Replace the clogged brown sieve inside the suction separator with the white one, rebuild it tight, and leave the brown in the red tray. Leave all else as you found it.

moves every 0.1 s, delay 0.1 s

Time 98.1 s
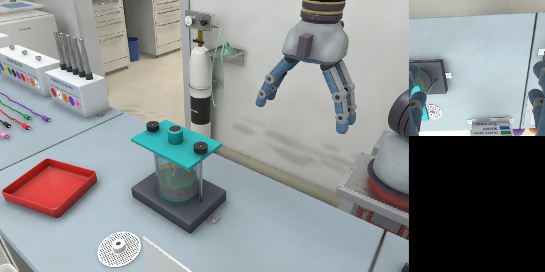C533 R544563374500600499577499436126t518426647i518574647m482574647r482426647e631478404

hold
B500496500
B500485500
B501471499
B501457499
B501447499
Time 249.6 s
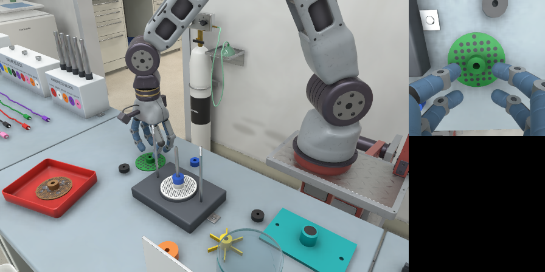C533 R467617425500600500422500563035t519475647i518525646m482525646r482474646e535491431

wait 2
R500505500
R501510500t500502500i500499500m500499500r500501500
R501513500t500506500i500496500m500495500r500505500
R500512500t500509500i500492500m500492500r500508500
R500508500t500505500i500490500m500490500r500510500
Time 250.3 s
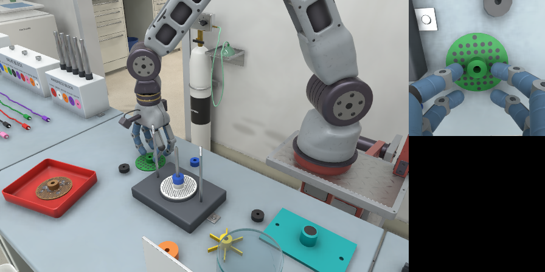C533 R467621425500600500422500563029t519479647i518523646m482523646r482477646e533492431

Rt500505500i500496500m500496500r500505500
Rt500501500i500501500m500496500r500504500
Rt500508497i500492497m500493497r500507497
Rt500513494i500481492m500484493r500516493
Rt500517492i500474488m500479489r500521489
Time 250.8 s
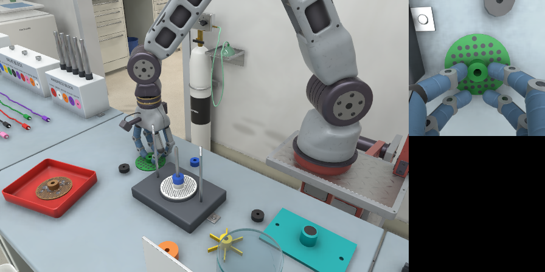C533 R467623425500600500422500563020t519484646i518519646m482513645r482488645e532493431

R500499500i500475489m500485493r500515492
R500493500t500517493i500475489m500488495r500512494
R500483500
R499468500i500475490r500512495
R499455500t500511496i500482494m500495498r500505498
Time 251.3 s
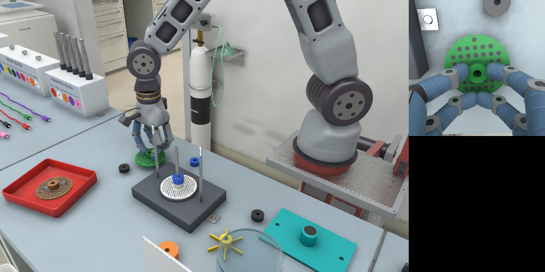C533 R467618425500600500422500563017t519485646i518518646m482505642r482494642e534492431

R499446501t500507498i500489497m500501501r500499501
R500444500m500501501
R503443495t500509497i500487496m500499500r500502500
R506445489t500511496i500485495m500497498r500504498
R513451479m500496498r500505498
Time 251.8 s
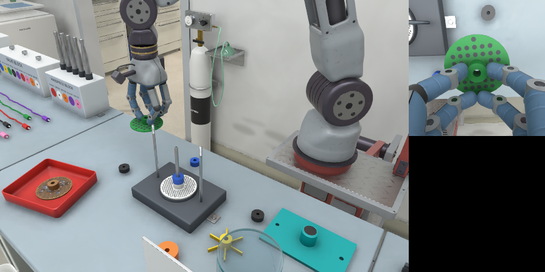C533 R468589424500600500422500563018t519484647i518518646m482507643r482493643e549485432

R519459469i500484494m500495498
R525472459m500496498
R528484454t500512496i500483494m500495498r500505498
R530495452
R529503453t500511495i500484494m500497498r500504498
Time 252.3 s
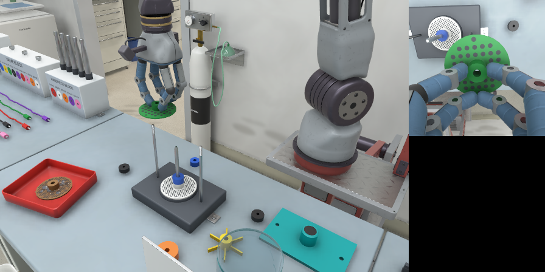C533 R480573405500600500422500563018t519484647i518518646m482506643r482494643e564481429

R524515462t500510496i500486495m500498499r500502499
R517525473t500509496i500487495m500499499r500501499
R509526485
R503520494i500485495m500498499r500503499
R501511499t500511495i500484493m500496498r500505498
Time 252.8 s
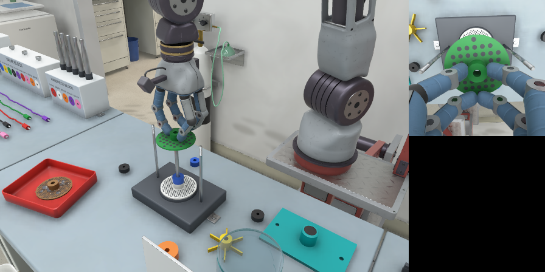C533 R489583390500600500422500563018t519484647i518518646m482507643r482493643e566480426

Rt500513495i500482493m500494498r500506498
Rr500506497
Ri500481493m500493497r500507497
Rt500511496i500484494m500496498r500504498
Rt500507498i500490497m500502501r500498501
R500502500t500505498i500492497m500504501r500496501
R499506500t500506498i500492498
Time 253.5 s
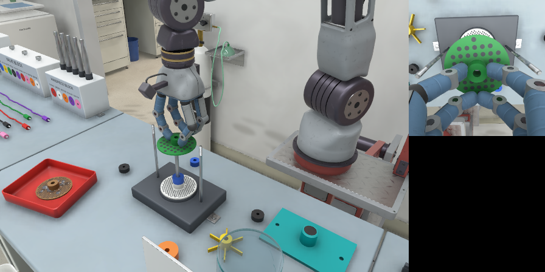C533 R489585390500600500422500563018t519484647i518518646m482507643r482494643e565481425

R499510500i500493498m500502501r500498501
R499512500i500491497
R500517500t500507498i500490497m500498500r500502500
R500525500t500507497r500502499
R500531500m500499499
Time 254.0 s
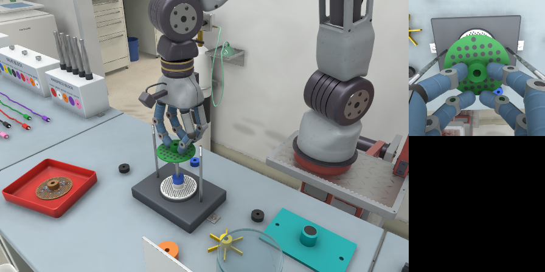C533 R489590390500600500422500563019t519483647i518518647m482510644r482491644e563481424

R500533500i500491497m500501500r500499500
R501529500t500506498
R501521500i500490497r500499500
R500512500t500503499i500495498m500499500
Rt500501500i500499500m500499500r500501500
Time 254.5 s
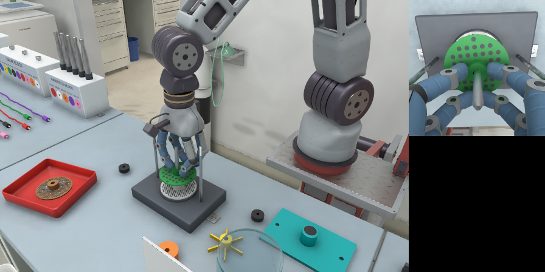C533 R489605390501600500422500563019t519484647i518518647m482509644r482491644e555484421

Rt500499500i500501500m500500499r500501500
Ri500501500m500501500r500499500
Rt500499500i500501500m500502500
Rt500499500i500501500m500503501r500498500
Rt500495500i500505500m500506501r500494501
Rt500493500i500507500m500512502r500488502
Rm500512502r500487502
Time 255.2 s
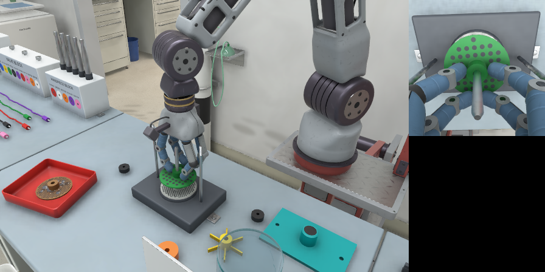C533 R489606390500600500422500563025t519480647i518521647m482512644r482489644e554484420

Ri500502500m500509502r500490502
Rm500506501r500494501
Rr500497501
hold
hold
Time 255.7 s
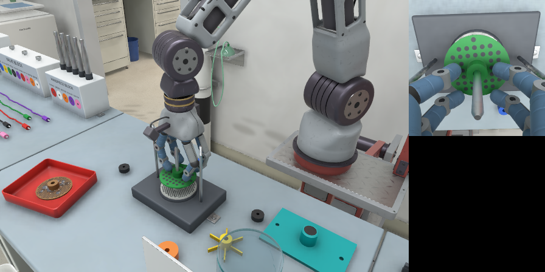C533 R489606390500600500422500563035t519475647i518526647m482525646r482476646e554484420

R500493500t500499500m500501500r500499500
R500484500r500499500
R500470500
R500460500
R500456500
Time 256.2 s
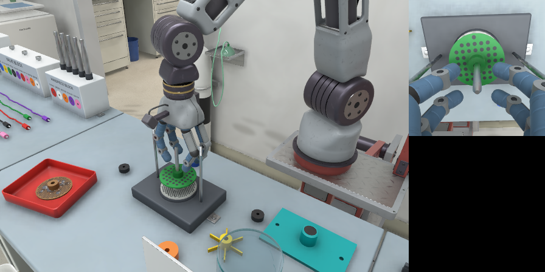C533 R489597390500600500422500563036t519474647i518526647m482526646r482474647e558483422

R500459501
R501471507
R503487514
R506507524
R508522533
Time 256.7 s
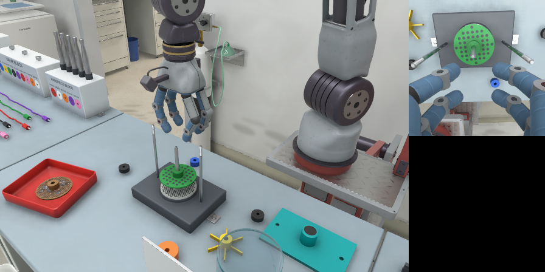C533 R490583394500600500422500563036t519474647i518526647m482526646r482474647e567480427

R510532539
R511536542
R511538543
R510539540
R508542532
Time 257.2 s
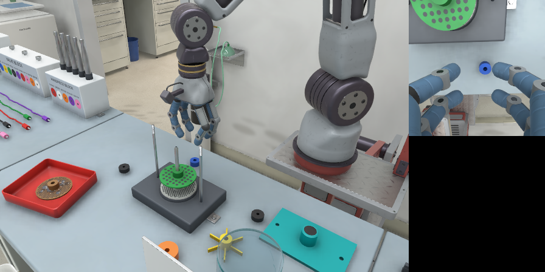C533 R495601415500600499422501563036t519474647i518526647m482526646r482474647e568480431

R506543522
R504535511
R502522504
R500510501
R500504500
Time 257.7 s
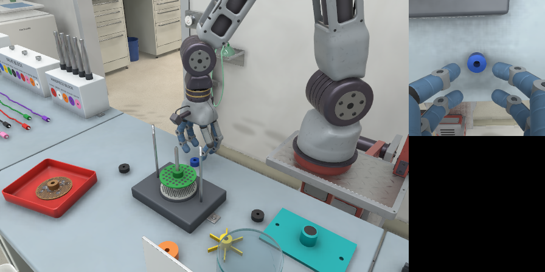C533 R497618423500600500422500563036t519474647i518526647m482526646r482474647e557482431

R500500500
hold
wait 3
R499499500
hold
R500500500
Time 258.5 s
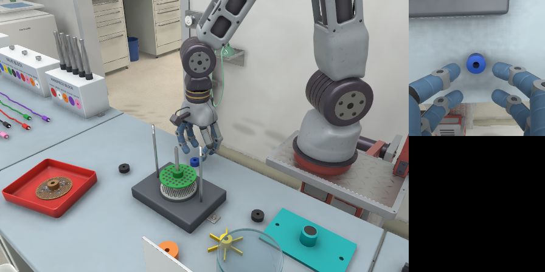C533 R497618423500600500422500563036t519474647i518526647m482526646r482474647e556483431

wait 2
R500506500
R501511500t500503500i500498500m500499500r500502500
R501513499t500506500i500494500m500495500r500505500
R500512499t500506500i500491500m500492500r500508500
R500508500t500506500i500494500m500490500r500505500
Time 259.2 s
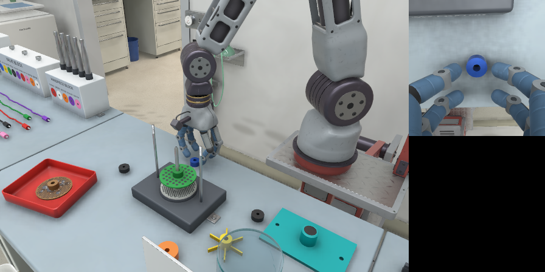C533 R497621423500600500422500563031t519477647i518524647m482525646r482476647e553483430

Rt500506500i500494500m500496500r500505500
Rt500501500i500499500r500502500
Rt500506497i500489496m500493497r500508497
Rt500512495i500481492m500485494r500516494
Rt500517493i500476489m500480491r500521491
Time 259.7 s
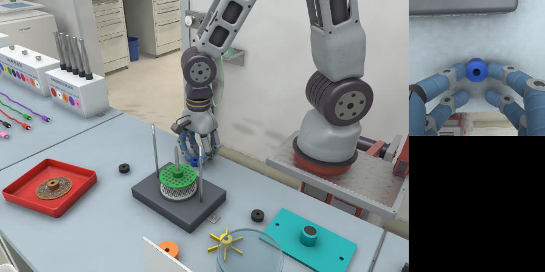C533 R497623423500600500422500563021t519481647i518518647m482516646r482484646e551484430

R500499500r500515493
R499493500t500517493i500476490m500489496r500511495
R499484499
R498470494m500490496
R496458488i500477491m500491496r500509496
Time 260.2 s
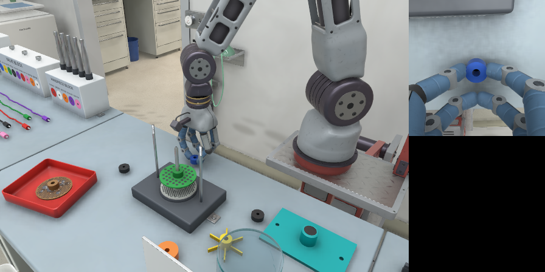C533 R497620423500600500422500563018t519483646i518517646m482506642r482494642e554483431

R494453478t500515494i500478491m500492496r500508496
R492455468i500479492m500493497r500507497
R490458461t500514495i500480492m500494497
R489460459i500481492m500495497r500506497
R489462459t500513495
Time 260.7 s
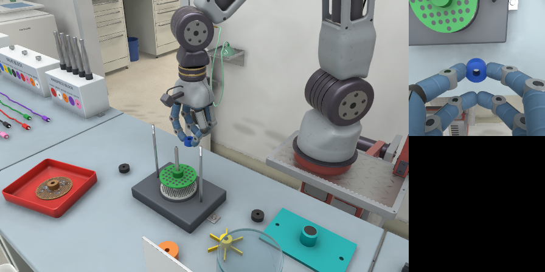C533 R494598410500600500422500563018t519483647i518517647m482506642r482494643e567480430

R490465461i500482493m500496498r500505498
R492475468t500512495i500483493r500504498
R494487476
R496501486
R498509493
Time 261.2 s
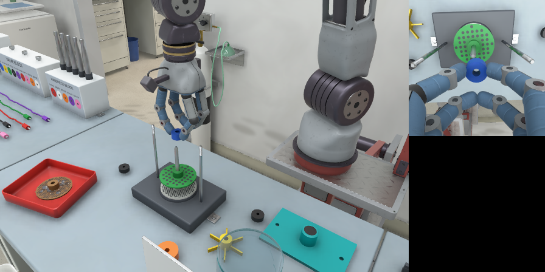C533 R489582392500600500422500563019t519483647i518517647m482506642r482494643e567480426

R499509498
R500504500
hold
hold
R500503500
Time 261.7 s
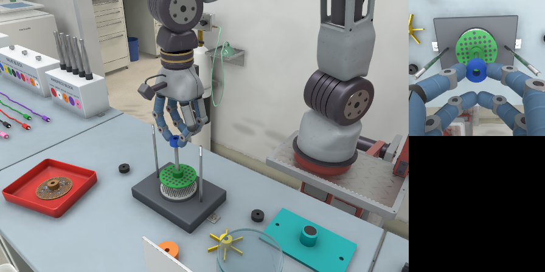C533 R489585390500600500422500563019t519483647i518517647m482506642r482494643e565481425

R500507500
R501510500
R500512500
R500517500
R500522500
